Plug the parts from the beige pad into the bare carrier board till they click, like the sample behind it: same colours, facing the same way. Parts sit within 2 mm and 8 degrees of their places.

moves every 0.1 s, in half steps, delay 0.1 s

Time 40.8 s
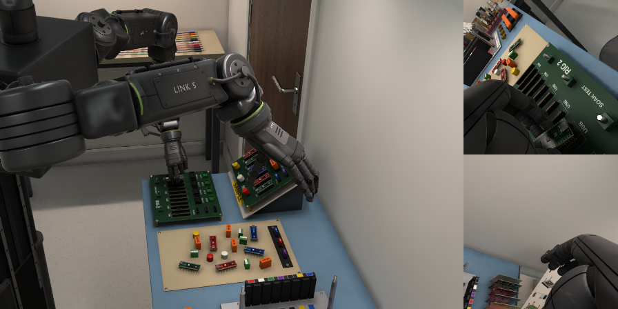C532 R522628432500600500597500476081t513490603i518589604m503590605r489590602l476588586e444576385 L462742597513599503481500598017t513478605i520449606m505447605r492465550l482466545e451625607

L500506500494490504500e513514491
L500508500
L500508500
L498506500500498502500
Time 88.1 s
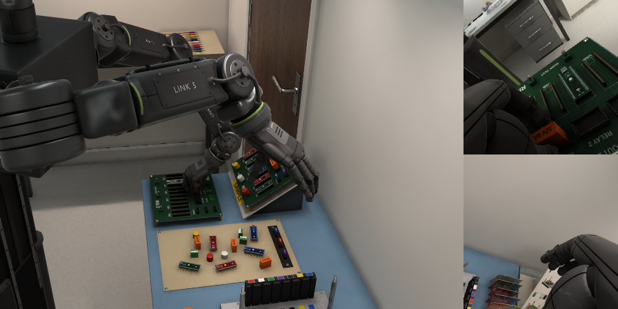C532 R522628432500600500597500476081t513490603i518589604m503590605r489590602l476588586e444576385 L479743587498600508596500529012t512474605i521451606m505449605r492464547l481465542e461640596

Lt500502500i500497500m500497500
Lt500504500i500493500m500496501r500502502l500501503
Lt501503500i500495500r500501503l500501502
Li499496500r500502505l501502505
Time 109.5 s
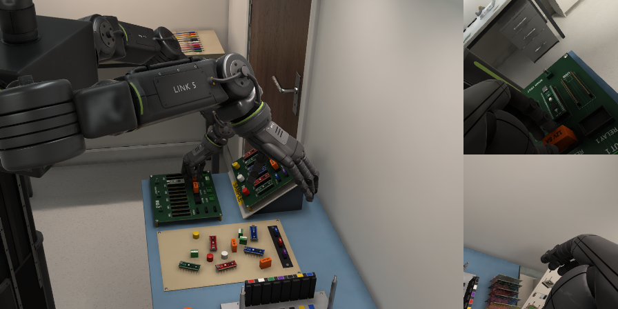C532 R522628432500600500597500476081t513490603i518589604m503590605r489590602l476588586e444576385 L479737594505600502596495528011t512474605i520451606m505449606r492464550l482467545e453636603

L567484381509436478500t500507500i500491500m500493500r500501502l500500501
L573492374509430480500t500508500i500489500m500490500r500501504l501501502
L575496368509428484500t501506500i500491500m500492500r500500503l501501504
L577498368509426488500r500500503
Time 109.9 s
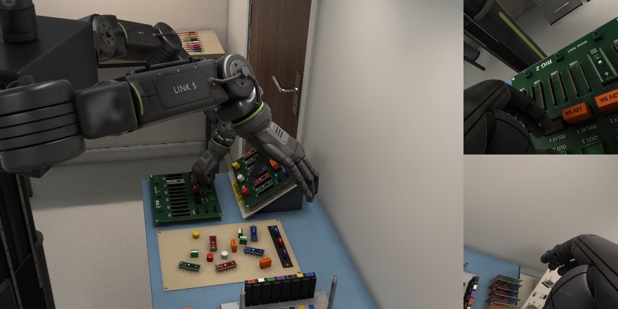C532 R522628432500600500597500476081t513490603i518589604m503590605r489590602l476588586e444576385 L490735577514598511580482558026t512481605i520442606m505442606r492465552l482467546e455637601

L577498366506426492500
L579498366504426494500l500500501
L579498368502428496500r500501501l500500501
L579498370498428498500
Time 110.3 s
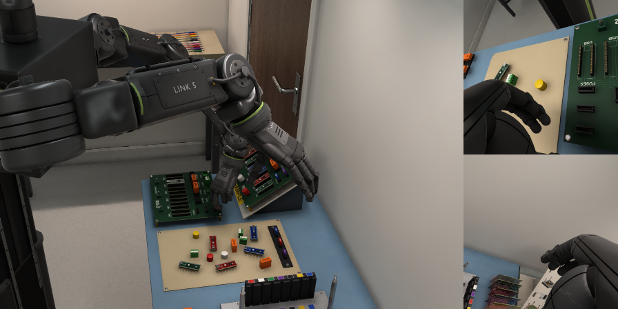C532 R522628432500600500597500476081t513490603i518589604m503590605r489590602l476588586e444576385 L503735556512597521549476584031t513482605i520439606m505439606r492465554l482468549e461644594

L579498370494428500500
L579498370490426499500r500500501
L579500370488426501500
L575506378484428499500
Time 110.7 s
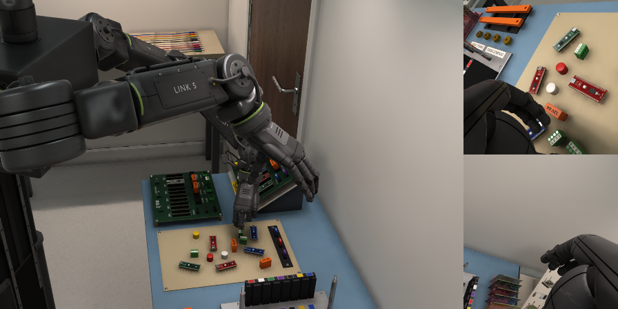C532 R522628432500600500597500476081t513490603i518589604m503590605r489590602l476588586e444576385 L516735536503598521513479597031t513483605i520439606m505439606r492466555l482468550e467651583

L570512388480428497500
L555522409476432495500
L540530436470438490500
L522530463474452491500
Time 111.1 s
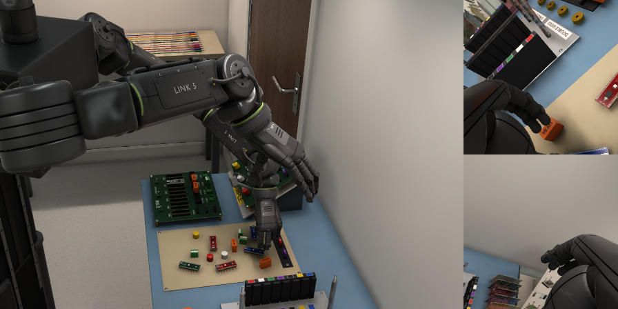C532 R522628432500600500597500476081t513490603i518589604m503590605r489590602l476588586e444576385 L527737518497599510474489596031t513483605i520439606m505439606r492466555l482468550e470657573

L509522482
L502512494490486495500
hold
L498502500
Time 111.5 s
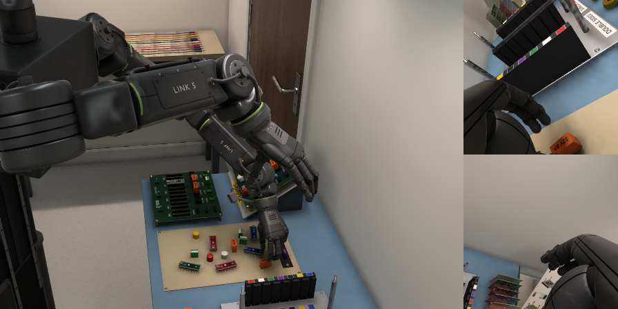C532 R522628432500600500597500476081t513490603i518589604m503590605r489590602l476588586e444576385 L529740514499600500458500591031t513483605i520439606m505439606r492466555l482468550e468660572

hold
L496502500t500496500i500504500m500503500
L496514500t500494500i500506500m500505500
L494528500t500494500i500506500m500505500
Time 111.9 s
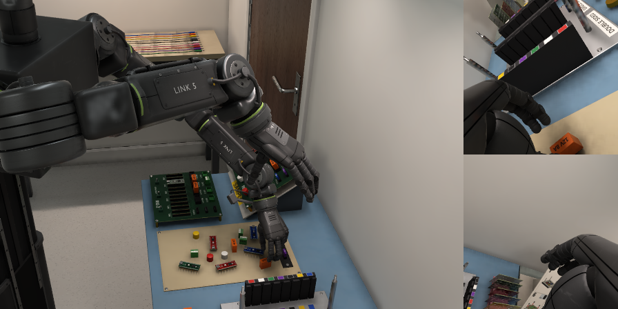C532 R522628432500600500597500476081t513490603i518589604m503590605r489590602l476588586e444576385 L529741514500600500458500591030t513482605i520440606m505439606r492466555l482468550e467660572

L494536498t500494500i500506500m500506500
L496534498t500495500i500506500m500506500
L498526500t500495500i500506500m500506500
L498516500t500495500i500507500m500506500
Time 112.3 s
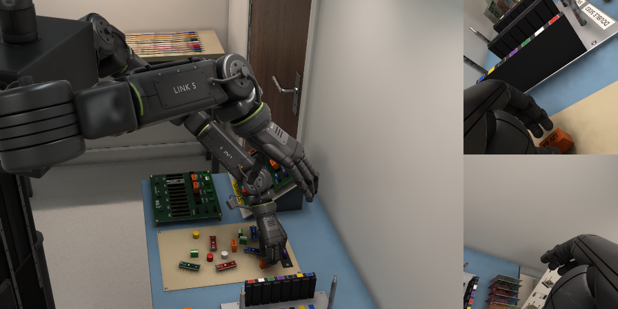C532 R522628432500600500597500476081t513490603i518589604m503590605r489590602l476588586e444576385 L529747514500600500458500591014t513474605i520448606m505447606r492466555l482468550e467663568

Lt500494500i500507500m500506500
Lt500497499i500503499m500501499
Lt500492497i499504498m500503498r500500498l500499499
Lm500502498l500500498
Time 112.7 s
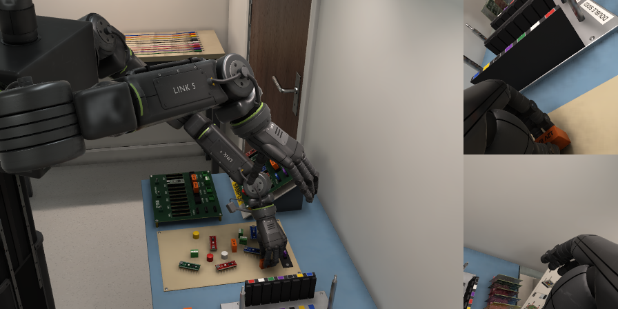C532 R522628432500600500597500476081t513490603i518589604m503590605r489590602l476588586e444576385 L529748514500600500458500591009t513473605i520451607m505450606r492466555l482468550e467664567

Lr500500497
Ll500500498
L498488500
L498466500t501494498r500500498l501499498
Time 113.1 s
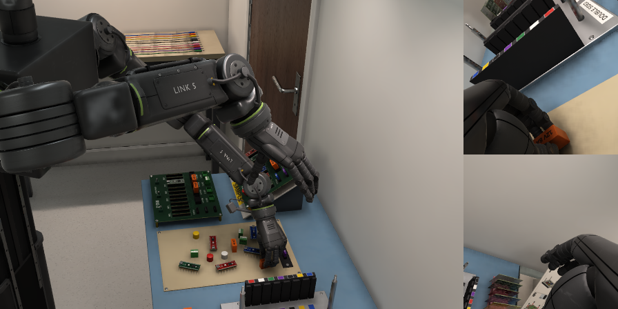C532 R522628432500600500597500476081t513490603i518589604m503590605r489590602l476588586e444576385 L529748514500600500458500591009t513472604i520451606m505450605r492466552l482467547e467664568

L489438509500508500500
L476414529500526500500
L455414556500550500500r500499498l500499499
L431430584500574500500
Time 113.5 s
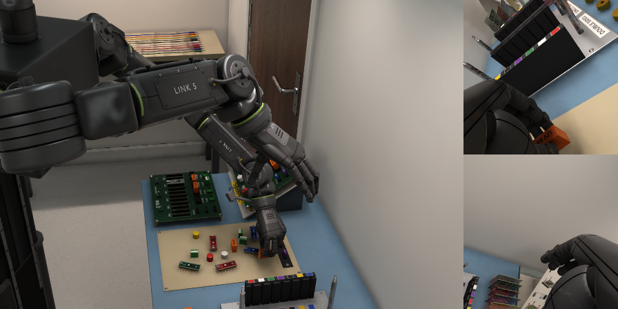C532 R522628432500600500597500476081t513490603i518589604m503590605r489590602l476588586e444576385 L526737518500600500468500595009t513472604i520451606m505450605r492466551l483466546e466658577

L416452606500592500500
L407472617500602500500
L403486621498606502500
L403494623498606502500
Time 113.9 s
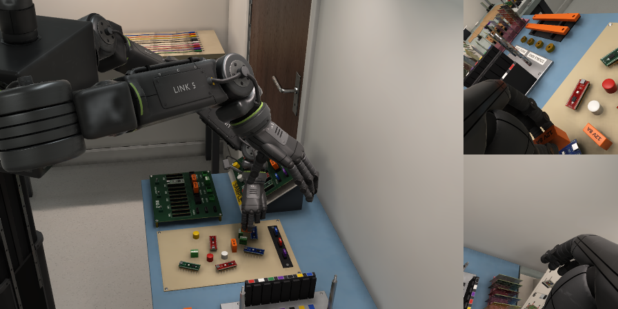C532 R522628432500600500597500476081t513490603i518589604m503590605r489590602l476588586e444576385 L512731535501600501520499598009t513472604i520451606m505450605r492465550l482466545e462651588

L401498625500608502500
L403498625500608502500e494460534
L401498625500608502500e502446534
L403498625500606504500e508436532
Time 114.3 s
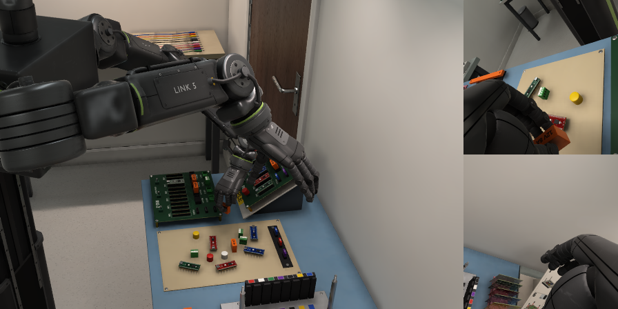C532 R522628432500600500597500476081t513490603i518589604m503590605r489590602l476588586e444576385 L497731555502600500571499570009t513472604i520451606m505450605r492465550l482466545e460645594

L405504621502600504500e502442528
L412516613502590502500e495462524
L429530588502568502500
L453544558500542502500
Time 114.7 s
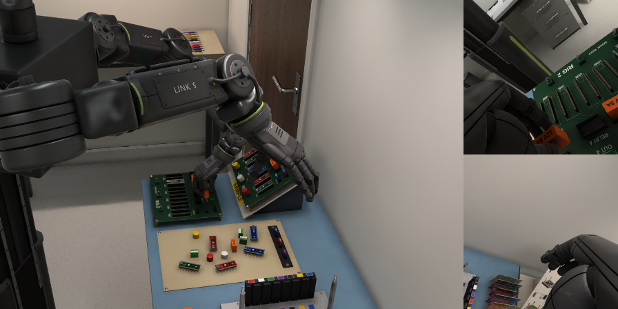C532 R522628432500600500597500476081t513490603i518589604m503590605r489590602l476588586e444576385 L484734573501600500596499527009t513472604i520451606m505450605r492465550l482466545e460637598

L474542529
L487528511
hold
hold
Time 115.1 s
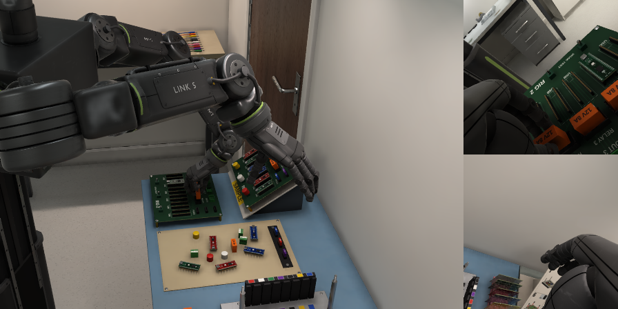C532 R522628432500600500597500476081t513490603i518589604m503590605r489590602l476588586e444576385 L481739577500600500598500519009t513472604i520451606m505450605r492465550l482466545e460640597

hold
hold
L498500498500496500500
L498502498500492500500
L498506498t502494499i499505498
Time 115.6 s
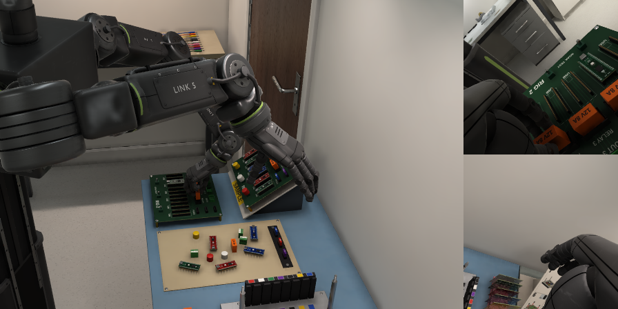C532 R522628432500600500597500476081t513490603i518589604m503590605r489590602l476588586e444576385 L480739577500600500598500520009t513472604i520451606m505450605r492465550l482466545e460640597

L498508498
L498508500
hold
hold
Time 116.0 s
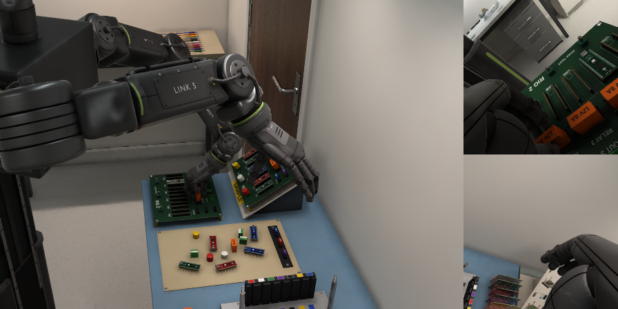C532 R522628432500600500597500476081t513490603i518589604m503590605r489590602l476588586e444576385 L481741577500600500597500522009t513473605i520451605m505450605r492465550l482466545e460641596

hold
L498494498502498500500
L498490498
L498490498
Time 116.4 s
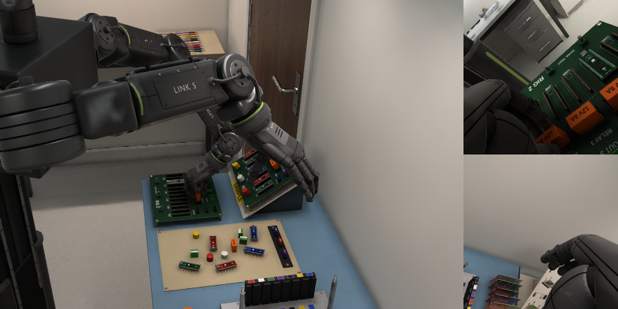C532 R522628432500600500597500476081t513490603i518589604m503590605r489590602l476588586e444576385 L481740577500600500597500523009t513473605i520451605m505450605r492465550l482466545e460641597

hold
L498500498
L498504498
hold
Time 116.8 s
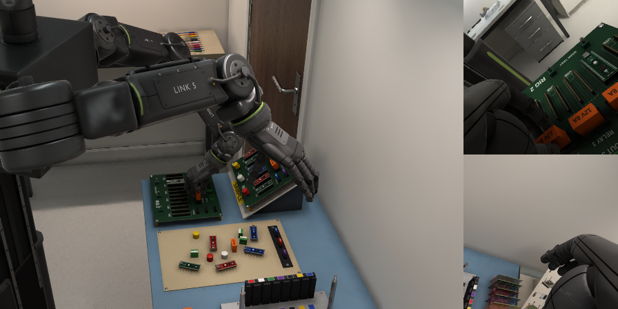C532 R522628432500600500597500476081t513490603i518589604m503590605r489590602l476588586e444576385 L481740577500600501597500523009t513473605i520451605m505450605r492465550l482466545e460641597

hold
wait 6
L496500498t501485495i499507497m500505498
L496502498t503476490i498512495m500510495
L496508498t504469485i497516493m499513493r499500499l500500499
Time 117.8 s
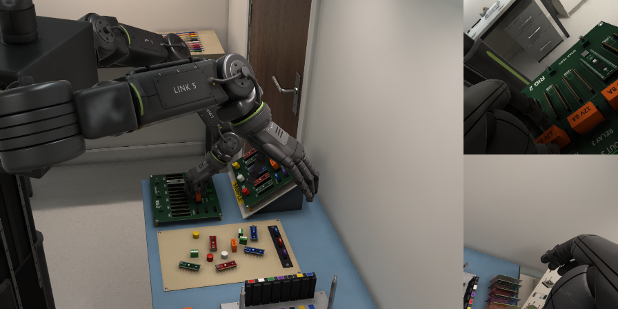C532 R522628432500600500597500476081t513490603i518589604m503590605r489590602l476588586e444576385 L481741577500600501597500523009t513472605i520451605m505450605r492465550l482466545e460641596

L498512498m499513493r499499498
L498514498m499514493l500500498
L496516498l500499499
L496520498i496516493m499513494
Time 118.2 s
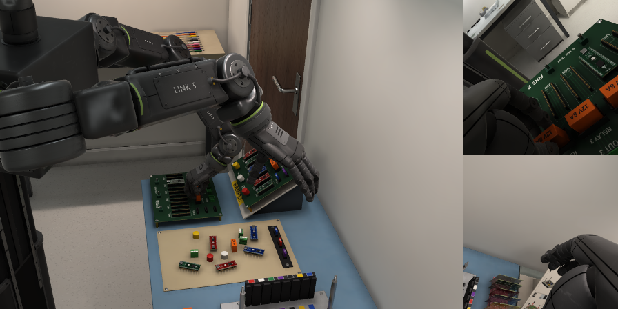C532 R522628432500600500597500476081t513490603i518589604m503590605r489590602l476588586e444576385 L481742577500600501597500523007t514471604i521452605m506451604r491464548l482466544e460642596

L496524500
hold
L496520498498500500500
hold
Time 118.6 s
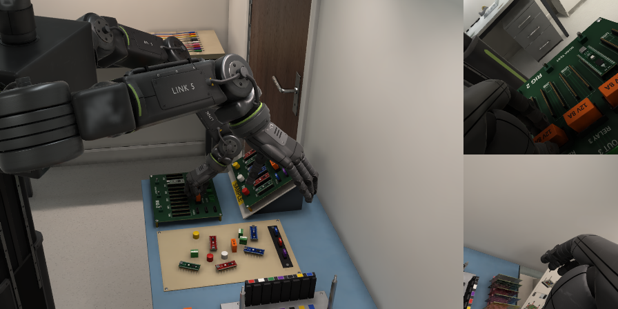C532 R522628432500600500597500476081t513490603i518589604m503590605r489590602l476588586e444576385 L481743577500600501597500523006t513471604i518453605m506452604r491464548l482465543e460643595

hold
L498518498
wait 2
L498510498t502476490i500511496m498509497r500500499l500500499
L498502498t501482493i501508497m499506498
L498500498t501486495i501506498m499505499
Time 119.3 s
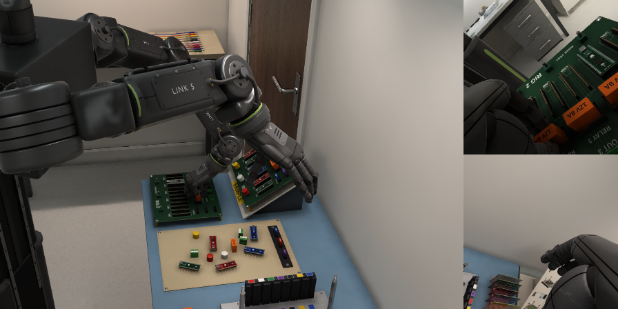C532 R522628432500600500597500476081t513490603i518589604m503590605r489590602l476588586e445576385 L480743577500600500597500523007t513472604i519453605m505452604r491464547l481465543e460643595

L498500498t500488496i500505498m500504499
L498496500t500490497i499504498m499503499
L496492500t500492498i499504499m499502499l500500501
L496490500t500493498i499504499r500500501l501501501
